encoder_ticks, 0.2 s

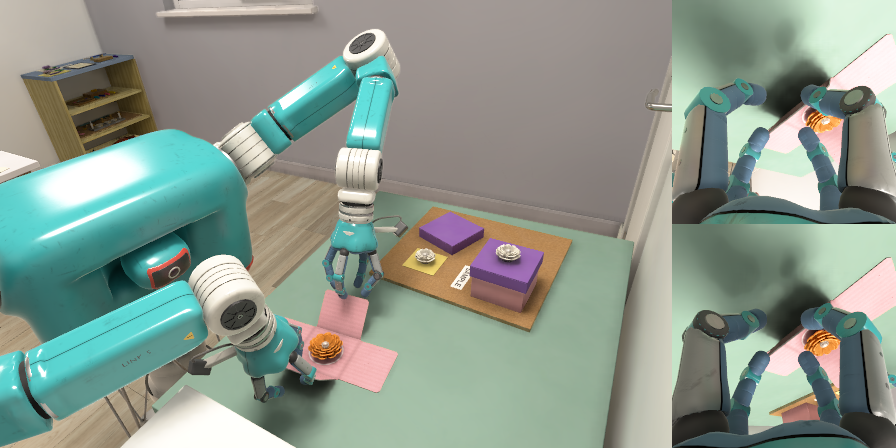R joints 97 31 -70 89 103 -78 -31, 453 29 64, -9 30 -95, -30 90 31, 42, tips 0 -28 123, 27 0 123, 0 27 123, -28 0 123. L joints 128 82 -121 130 -67 48 75, 391 227 62, 9 -30 -95, 95 30 0, 42, tips 0 28 123, 28 0 123, 0 -28 123, -28 0 123. Torso joints 269. Base. Camera 858 -199 589, -64 56 -53, 70 71 -10
3152,2405,1257,3055,3216,1161,1690,42,0,-28,123,27,0,123,0,27,123,-28,0,123,3509,2981,673,3526,1282,2590,2898,42,0,28,123,28,0,123,0,-28,123,-28,0,123,269,0,0,2048

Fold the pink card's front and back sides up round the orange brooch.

3173,2436,1262,3129,3202,1155,1749,41,0,-28,123,28,0,123,0,28,123,-27,0,123,3507,2970,700,3451,1364,2664,2822,42,0,28,123,28,0,123,0,-28,123,-28,0,123,269,0,0,2048
